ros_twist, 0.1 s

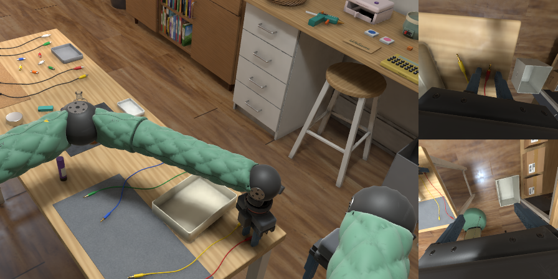R 697 -476 319, 0 0 -100, 0 -100 0, 110. L 871 -152 10, 0 0 -100, -16 -99 0, 30. Camera 253 -601 968, 53 55 -64, 77 -64 8

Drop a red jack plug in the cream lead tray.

right_twist: {linear: {x: 0.000, y: 0.000, z: 0.000}, angular: {x: 0.00, y: 0.00, z: 0.00}}
right_gripper: {position: 0.110}
left_twist: {linear: {x: 0.000, y: -0.006, z: -0.001}, angular: {x: 0.01, y: -0.03, z: 0.00}}
left_gripper: {position: 0.001}
